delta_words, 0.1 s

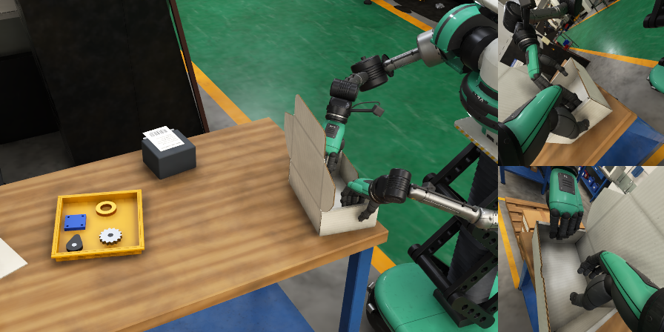R 242 1042 1464, 1 100 1, -43 1 -90, 43, tips 15 19 125, 21 75 126, 4 79 125, -13 79 122, -28 80 109. L 306 1069 1323, -20 98 9, 22 13 -97, 11, tips 16 -33 124, 21 -60 125, 4 -58 126, -12 -58 122, -27 -60 109. Base. Camera 1973, 1 57 82, 100 -2 0

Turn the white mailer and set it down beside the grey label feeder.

R right 0 tipaway 0 close 1t500500499m500498500r500498500l500498500 L right 0 close 5t500496500i500504500m500499499r500505500l500505500
